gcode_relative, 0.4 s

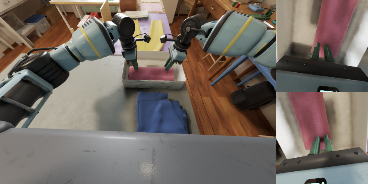R 598 -149 50, 0 20 -98, 100 1 0, 16. L 597 28 50, 1 -21 -98, -100 -2 -1, 16. Base. Camera 203 2 427, 51 2 -86, 4 -100 0

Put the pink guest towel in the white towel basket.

T1 G91 G1 X-16.2 Y-0.1 Z-11.2
T2 G91 G1 X-16.7 Y-0.4 Z-11.2 A-0.2 B0.0 C0.0 S15.9
